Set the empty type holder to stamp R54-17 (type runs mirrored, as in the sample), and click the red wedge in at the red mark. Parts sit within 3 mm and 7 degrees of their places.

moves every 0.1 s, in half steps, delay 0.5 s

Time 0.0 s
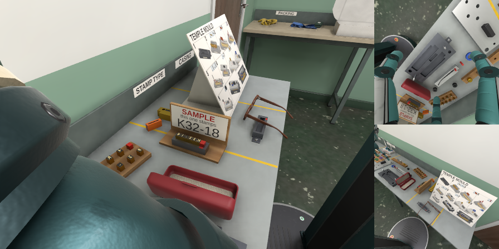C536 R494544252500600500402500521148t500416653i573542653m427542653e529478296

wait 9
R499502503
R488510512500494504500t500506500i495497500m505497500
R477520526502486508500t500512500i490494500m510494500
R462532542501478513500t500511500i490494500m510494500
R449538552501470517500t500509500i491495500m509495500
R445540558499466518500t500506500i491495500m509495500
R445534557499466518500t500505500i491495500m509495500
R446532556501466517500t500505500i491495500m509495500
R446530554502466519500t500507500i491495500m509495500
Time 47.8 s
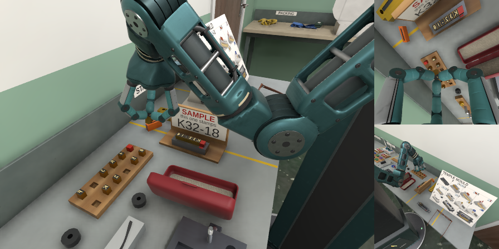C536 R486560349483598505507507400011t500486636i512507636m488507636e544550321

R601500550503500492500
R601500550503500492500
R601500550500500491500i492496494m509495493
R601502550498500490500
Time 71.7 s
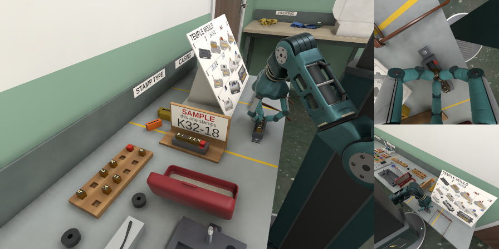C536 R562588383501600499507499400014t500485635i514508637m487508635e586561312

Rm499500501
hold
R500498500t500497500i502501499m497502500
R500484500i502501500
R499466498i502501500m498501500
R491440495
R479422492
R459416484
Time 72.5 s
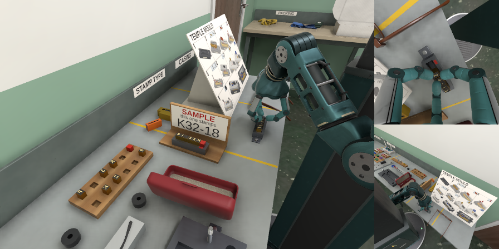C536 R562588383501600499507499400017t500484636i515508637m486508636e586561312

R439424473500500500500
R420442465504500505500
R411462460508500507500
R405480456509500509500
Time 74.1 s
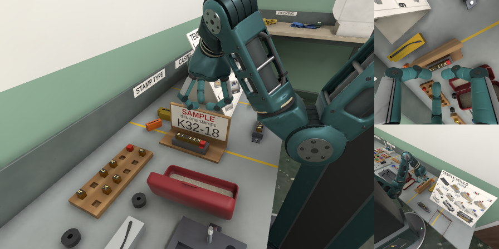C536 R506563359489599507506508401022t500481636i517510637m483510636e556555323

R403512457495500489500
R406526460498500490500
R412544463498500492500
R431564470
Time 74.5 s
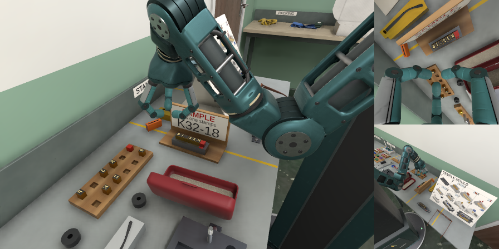C536 R486563350490599503507504400022t500481636i517510637m483510636e541548322

R452578478
R475572489
R490556498
R500534500
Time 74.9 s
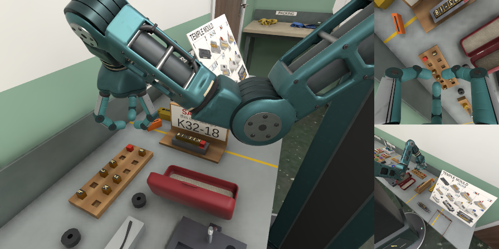C536 R468566343498600501507501400022t500481636i517510637m483510636e529539319

R502518499
R500506500
hold
hold
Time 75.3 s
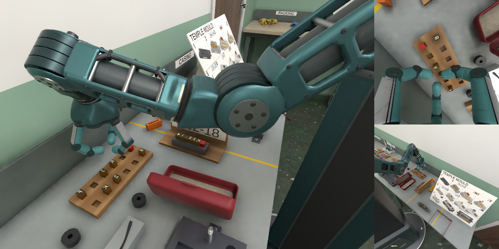C536 R457581338500600500507500400022t500481636i517510637m483510636e524534317

hold
hold
R500514500
R501526502
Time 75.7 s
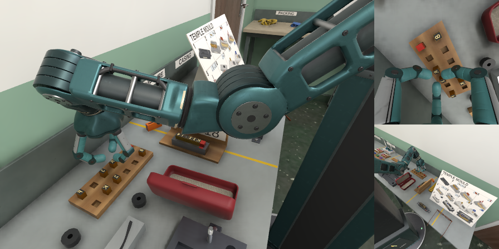C536 R457584338499600500507500400022t500481636i517510637m483510636e524535317

R501530502
R500522500t500503500i497499500m502499500
R500512500t500505500i496497500m504498500
Rt500505500m504498500
Rt500504500i496498500m504498500
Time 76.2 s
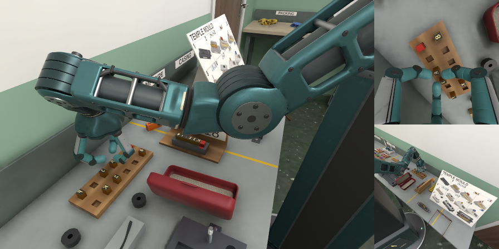C536 R457587338500600500507500400022t500481636i517510637m483510636e524535317

Rt500504498i493496496m506496496
Rt500509493i487492489m513493489
Rt500512491i484491486m516491486
R500498500t500509493i488493490m513492489
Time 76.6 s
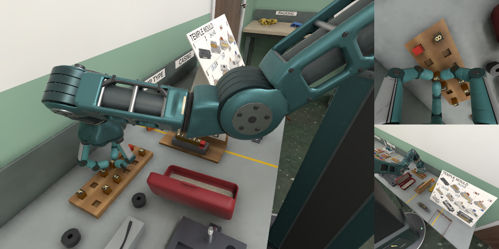C536 R457590338500600500507500400016t500484636i514508637m485508636e525535317

R500494500t500508494i489494491m512493490
R500486500t500507494i490494492m511493491
R502468499t500506495i491495493m510494492
R503446501
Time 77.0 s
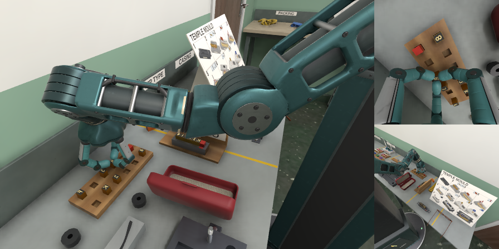C536 R457590338499600500507500400011t500486636i511507636m487507636e525535317

R511422506i492495494m509494493
R523404511499500503500
R544404519501500506500
R564416528503500512500
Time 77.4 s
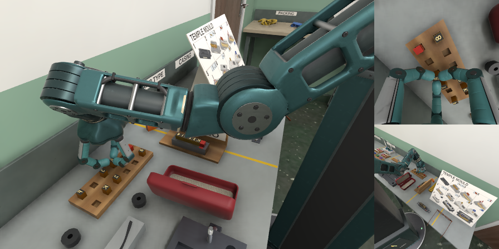C536 R457587338499600500507500400011t500486636i511507636m487507636e525535317

R583438536504500514500
R595458544506500513500
R603478547507500510500
R606492548507500510500
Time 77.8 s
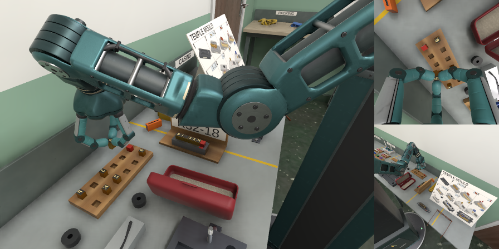C536 R462569340497600500507500400011t500486636i511507636m487507636e526537318

R606500548505500506500
R604502549505500502500
R604502549506500499500
R604502549505500497500
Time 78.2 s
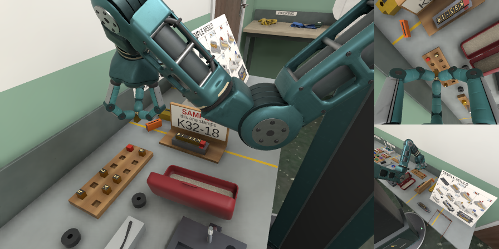C536 R477560347488599503507504400011t500486636i511507636m487507636e535544320

R602500550504500494500
R601500552503500492500
R599500556502500490500
R596500559499502489500
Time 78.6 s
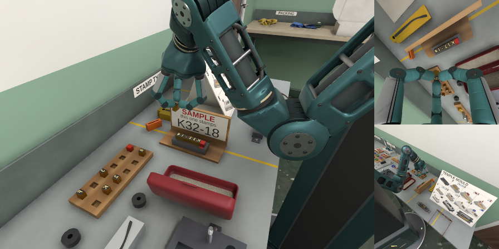C536 R502559358483598508507509401011t500486636i511507636m487507636e554554324

R596500559497500488500
R597502557495500489500
R601510550494500487500
R603520541493500490500
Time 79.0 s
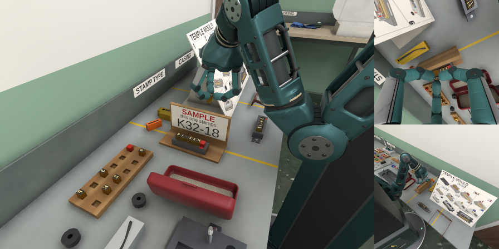C536 R523559369487599510507510401011t500486636i511507636m487507636e565557326

R597538534491500491500
R588558528490500493500
R566580518
R543590511i493496495m509494493
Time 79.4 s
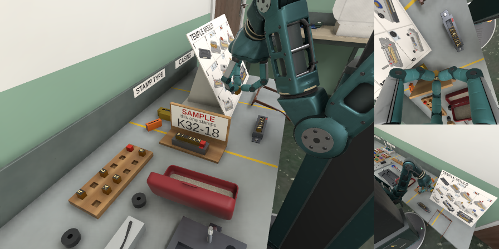C536 R540560379494600507508507401011t500486636i511507636m487507636e570558330

R520580504m509493493
R505560502m509493493
R500536500m509493493
R498518501m509493493
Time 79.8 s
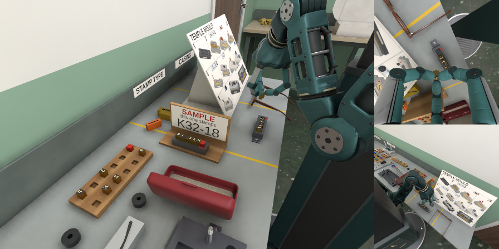C536 R561571386499600499508499400011t500486636i511507636m487507636e581560325

R499506503m509493492
R500502500m509493492
Rm509493492
Rm509493492
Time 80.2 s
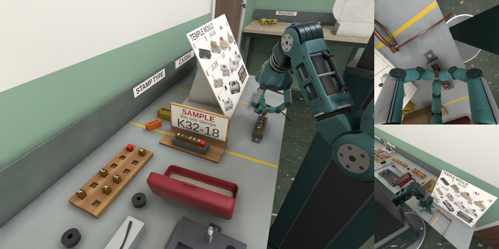C536 R564584386499600499508500400011t500486636i511507636m487507636e585561317

Rt500505496i494497496m507494493
Rt500504497i496498497m506495494
Rm506495494
R500500500i495497497m506494495
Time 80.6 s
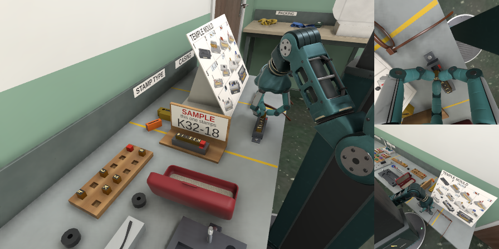C536 R564585387499600500508500400011t500486636i511507636m487507636e585561315

Ri494497496m507494494
R499502498499496503500t500505496m508494493
R499504498499492507500m507494493
R498508496m507494493
R498508496m508493493
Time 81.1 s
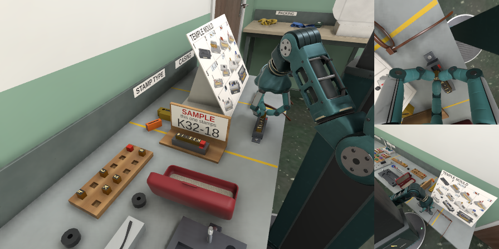C536 R564585387499600500508500400011t500486636i511507636m487507636e585561315

R498508496m508493493
R499508498i493496496m508493493
R500508500m508493493
R500506500t500504497i495497497m506495495
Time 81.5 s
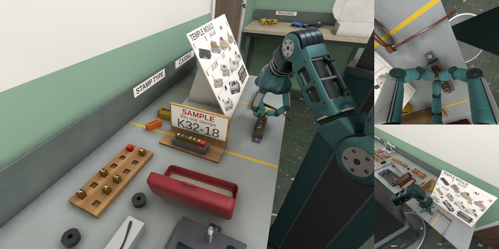C536 R564586386496600499512500401011t500486636i511507636m487507636e586561314

Rt500501499i498499499m502498499
Rt500499500i501500500m499500500
Rt500498500i501501500m499501500
Ri502501500
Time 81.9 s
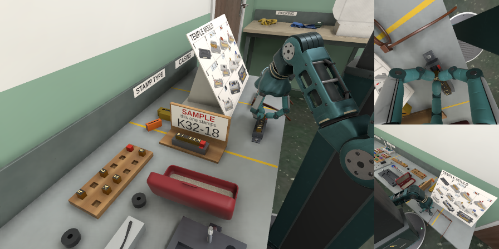C536 R563588386496600499512500401011t500486636i511507636m487507636e586561313

Rm499501500
hold
R500498500t500499500i501501500
hold
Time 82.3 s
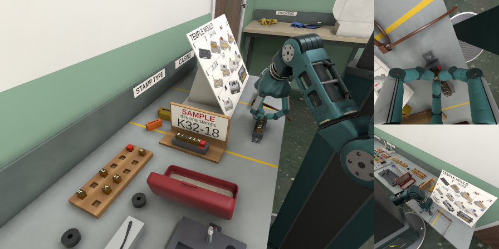C536 R563588386496600499512500401012t500486636i512507636m487508636e586561313

R500498500t500499501m500500501
hold
hold
R499496503499502498500t500497500i503502500m498501500
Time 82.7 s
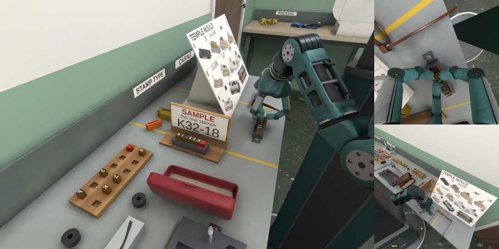C536 R563588386496600499512500401015t500484636i513508636m486508636e586561313

R497492508501506497500
R493494519500508496500t500498500
R489498525500508496500
R491506524
R497514517
R502516508
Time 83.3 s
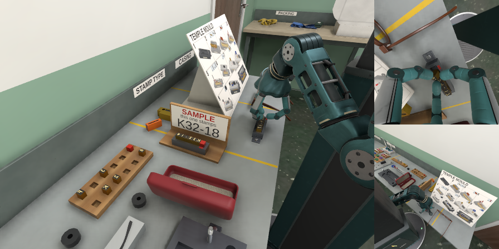C536 R563587386497600499511500401019t500482636i515509636m485509637e586561314

R503514501
R505510497
R507504497
R509500496
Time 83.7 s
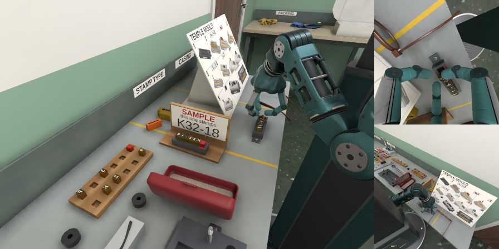C536 R562587390499600500506500400022t500480637i517510636m484509637e584561318

R509500496
R507500497
R505500497
hold
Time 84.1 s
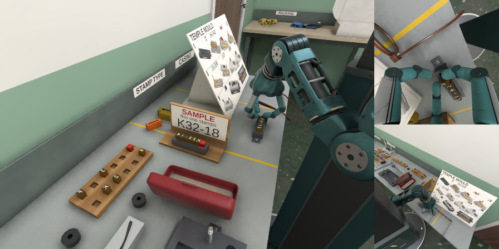C536 R562590391499600500506500400022t500480637i517510636m484509637e584561317

R500500500
R495498503
R491496504
R493496503
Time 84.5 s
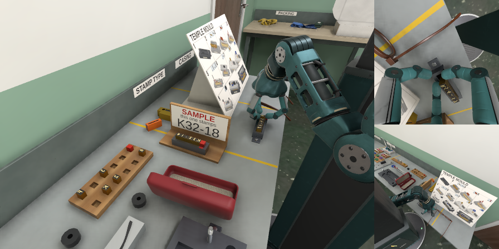C536 R564590390499600500506500400022t500480637i517510636m484509637e585561316

R496498502
hold
hold
R499484498
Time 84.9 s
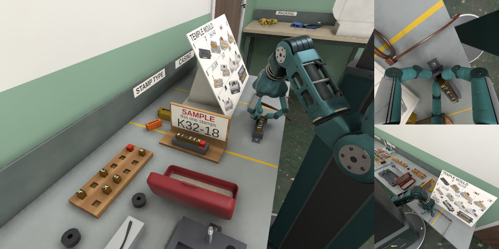C536 R564590390499600500506500400022t500480637i517510636m484510637e585561316

R497462499
R489434496
R481416491
R462412480499500498500
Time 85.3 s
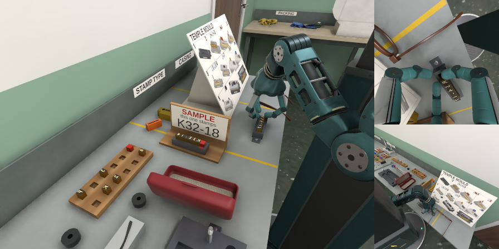C536 R563590391499600500506500400022t500480637i517510636m484510637e584561317

R444418469
R423436458500500500500
R410456454503500503500
R404478450506500504500
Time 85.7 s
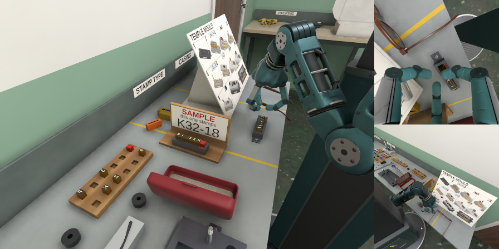C536 R561578390499600500506500400022t500481637i517510636m484510637e582560323

R401490449507500506500
R400498451503500507500
R398500455502500508500
R397500458501500506500
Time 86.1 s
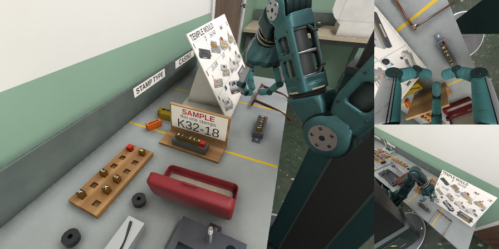C536 R546564382499600502506502400022t500481637i517510636m484510637e573558331

R397500458500498504500
R397500458497498503500
R396500460
R395500463495500498500
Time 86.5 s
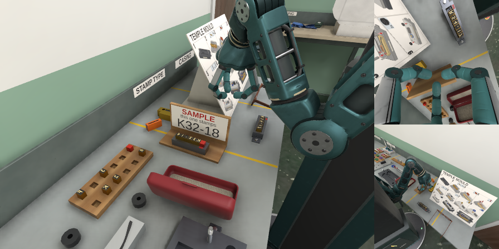C536 R526563373495600505506506400022t500481637i517510636m484510637e565557328

R394500466493500494500
R392504466491500491500
R393512468492500488500
R396526471493498490500
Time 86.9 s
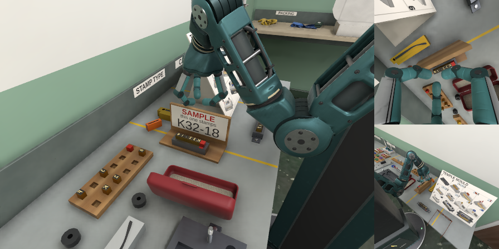C536 R504563364494600505506505400022t500481637i517510636m484510637e553553327

R404542474496498491500
R425564480497500495500
R445580486
R471576494
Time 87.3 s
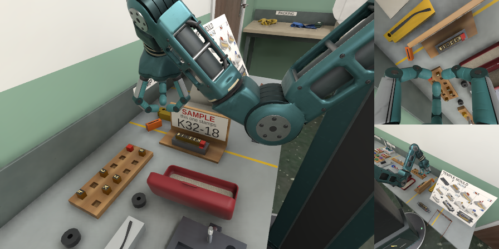C536 R485564358499600500506500400022t500481637i517510636m484510637e540547327

R488558499499500503500
R500536500
R503520501
hold
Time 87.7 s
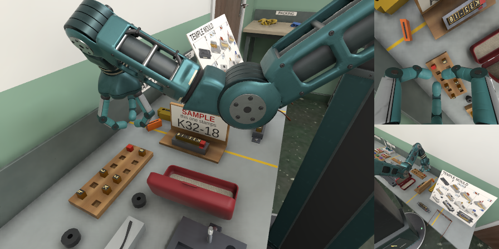C536 R467574353506600497507497400022t500481637i517510636m484510637e527537325

hold
R500500500
hold
hold
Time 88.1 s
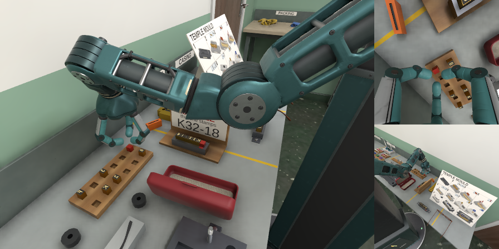C536 R464585352505600497507497400022t500481637i517510636m484510637e527536325

R500512500
R500524500
R500528500
R500522500t500504500i498499501m503499500
Rt500506500i496498501m504497500
Ri496498500
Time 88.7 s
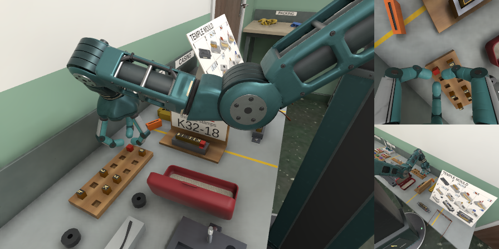C536 R464585352505600497507497400022t500481637i517510636m484510637e527537325

Rt500503500i496498500m504498500
Rt500503498i495497497m505497497
hold
R500500500t500503498m505497497
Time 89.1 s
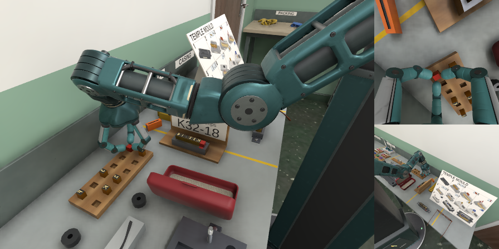C536 R464590352505600497507497400017t500484637i515509637m485508637e527537325

Rt500504498
R500498500i496498498m506496496
R500492500t500505497i495497497m507496495
R500482500
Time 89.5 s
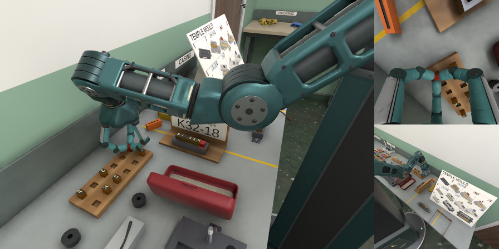C536 R464590352505600497507497400011t500486636i512507636m488507637e527537325

R500466500
R503444503
R511420504
R526408508501500502500t500504497i496497497m506496495
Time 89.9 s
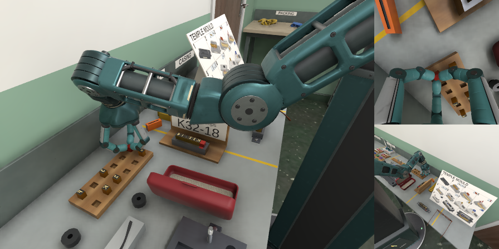C536 R464590352505600497507497400011t500486637i512507636m488507637e527537325

R542408516503500505500t500505497m507496495
R564422523503500507500i495497497
R580440529505500511500t500506496i494496496m508495494
R593460534506500513500m508495494
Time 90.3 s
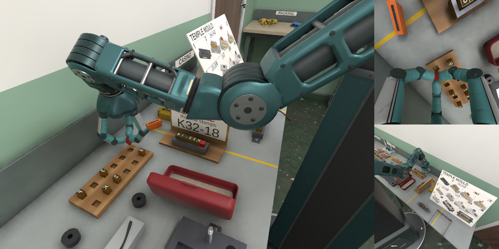C536 R465579353505600497507497400011t500486636i512507636m488507637e527536325

R600478535508500512500i495497496
R603490536509500509500t500505496
R604498538508502507500
R602500539506502504500
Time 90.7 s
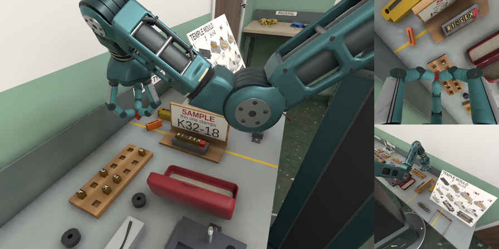C536 R477562357499600500507500400011t500486636i512507636m488507637e532541327

R602502539506502499500
R599502538505500496500
R599500538503500492500
R599500538501500493500t500505497i495497498m507495495
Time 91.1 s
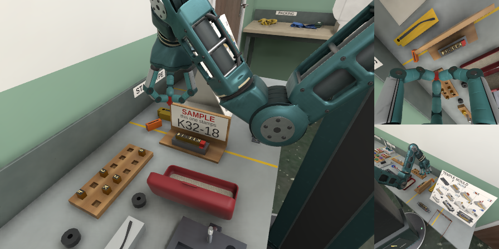C536 R495559363491599505507505400011t500486636i512507636m488507637e543548328

R599500538501502493500t500504497i497498498m506496495
R602502539500502491500m506496495
R602502539499502489500i497498498m506496495
R599506538496500491500m506496495
